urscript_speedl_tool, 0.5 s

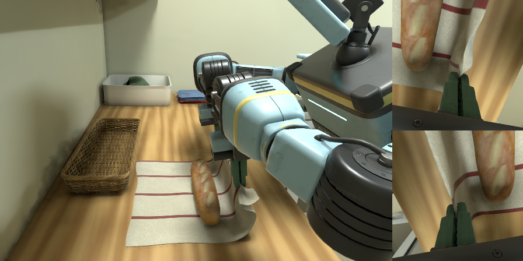R 92 332 735, 16 99 3, -98 16 -11, 2. L 115 331 532, 16 99 1, 98 -16 11, 3. Base. Camera 429, 2 37 93, 100 -5 0

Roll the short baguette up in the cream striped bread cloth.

speedl(in_tool([-0.001, 0.157, -0.028, 0.39, -0.02, -0.01]), a=5) # right
rq_move(255) # right
speedl(in_tool([-0.001, -0.157, -0.033, -0.40, 0.00, -0.01]), a=5) # left
rq_move(249) # left
set_base([0.000, 0.000, 0.000])
